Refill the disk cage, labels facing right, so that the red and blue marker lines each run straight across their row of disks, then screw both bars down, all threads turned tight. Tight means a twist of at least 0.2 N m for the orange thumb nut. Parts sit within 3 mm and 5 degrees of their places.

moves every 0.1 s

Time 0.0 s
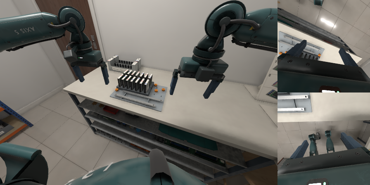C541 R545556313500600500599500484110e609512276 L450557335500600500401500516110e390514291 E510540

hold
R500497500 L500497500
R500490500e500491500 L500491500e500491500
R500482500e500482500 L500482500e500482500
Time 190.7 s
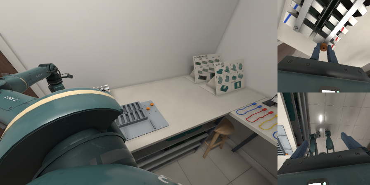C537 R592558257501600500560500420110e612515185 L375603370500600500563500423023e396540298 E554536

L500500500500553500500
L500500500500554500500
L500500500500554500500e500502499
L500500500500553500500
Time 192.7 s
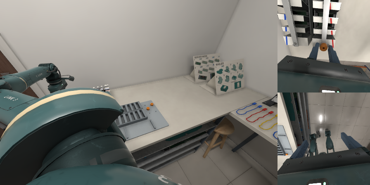C537 R592557257501600500560500420110e612515185 L375602370500600500522500402031e396539298 E554536

L500500500500446500500
L500500500500446500500e500499500
L500500500500447500500
L500500500500446500500e500500500
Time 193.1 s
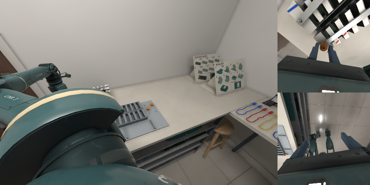C537 R592557257501600500560500420110e612515185 L375602370500600500591500458031e396539298 E554536

L500500500500446500500
L500500500500447500500
L500500500500446500500e500499499
L500500500500447500500
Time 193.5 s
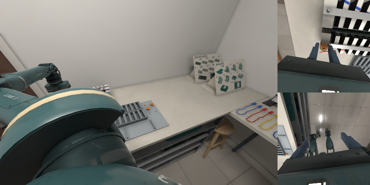C537 R592557257501600500560500420110e612515185 L375602370500600500597500526031e396538298 E554536

L500500500500446500500
L500500500500446500500e500498501
L500500500500446500500
L499500500500446500500
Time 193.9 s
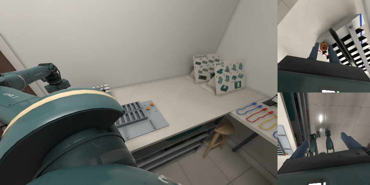C537 R592557257500600500560500420110e612515185 L375602370500600500548500588031e396536298 E554536

L500500500500446500500e500497501
L500500500499446500500
L500500500499446500500e501498501
L500500500500447500500
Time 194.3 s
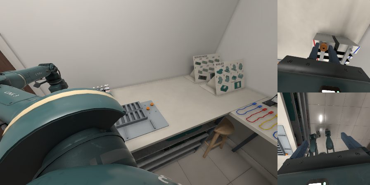C537 R592557257501600500560500420110e612515185 L375602370500600500470500595031e396535299 E554536

L501499500500446500500
L500499500500446500500e500498501
L500500500500450500500
L500500500500469500500
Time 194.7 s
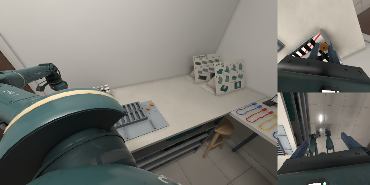C537 R592557257501600500560500420110e612515185 L375602370500600500409500541031e397534299 E554536

hold
hold
hold
L500500500500500500469
hold
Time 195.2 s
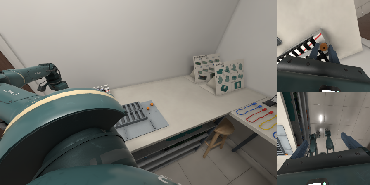C537 R592557257501600500560500420110e612515185 L375602370500600500407500537028e397534299 E554536

hold
hold
L500500500500512500500
L500500500500534500500
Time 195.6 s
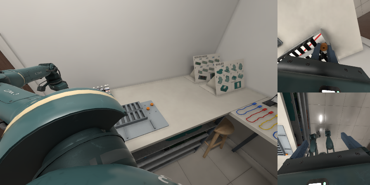C537 R592557257501600500560500420110e612515185 L375602370500600500410500543023e397534299 E554536

L500501500500548500500e499506500
L500501500500553500500
L500501500500554500500
L500501500500554500500e499506500
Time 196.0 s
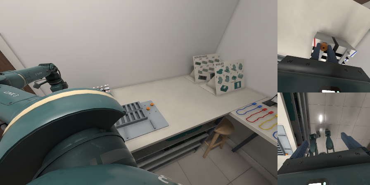C537 R592557257501600500560500420110e612515185 L375602370500600500464500593023e396535299 E554536

L500501500500554500500
L500501500500554500500
L500501500500553500500
L500501500500554500500e499505500
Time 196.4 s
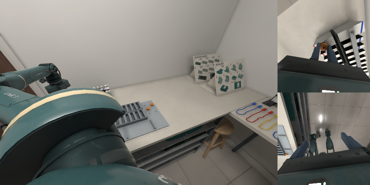C537 R592557257501600500560500420110e612515185 L375602370500600500542500591023e396536298 E554536

L500501500500554500500
L500501500500554500500
L500500500500554500500e500503499
L500500500500554500500
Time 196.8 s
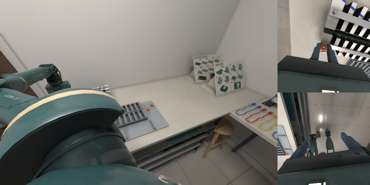C537 R592558257501600500560500420110e612515185 L375602370500600500595500532023e396538298 E554536

L500500500500554500500
L500500500500554500500e499504500
L500500500500554500500
L500500500500553500500
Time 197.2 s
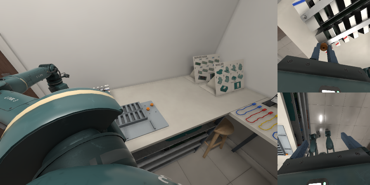C537 R592558257501600500560500420110e612515185 L375603370500600500593500463023e396540298 E554536

L500500500500554500500e500502501
L500500500500554500500
L500500500500554500500
L500500500500554500500e499504500
